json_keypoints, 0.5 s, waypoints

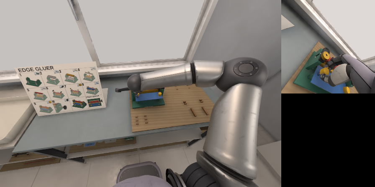R 501 -49 902, 0 0 -100, 96 -27 0, 13, tips 13 27 104, 20 53 105, 5 52 105, -9 36 47. Base. Head -8 49. Camera 128 -13 1330, 65 -10 -75, -15 -99 0
{"arm": {"points": [500.4, -48.7, 1022.0, 484.9, -44.1, 902.0, 516.5, -53.0, 902.1], "thumb": [12.7, 27.1, 103.7], "index": [19.6, 52.7, 104.6], "middle": [4.7, 52.2, 104.8], "ring": [-8.5, 35.9, 47.1]}, "base": [0.0, 0.0, 0.000], "head": [-0.148, 0.849]}

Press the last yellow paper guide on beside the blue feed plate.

{"arm": {"points": [498.7, -49.9, 1003.0, 490.2, -46.2, 882.9, 509.5, -51.6, 883.0], "thumb": [14.0, 40.4, 98.9], "index": [18.4, 45.4, 102.1], "middle": [4.4, 45.9, 102.1], "ring": [-8.5, 35.5, 47.4]}}
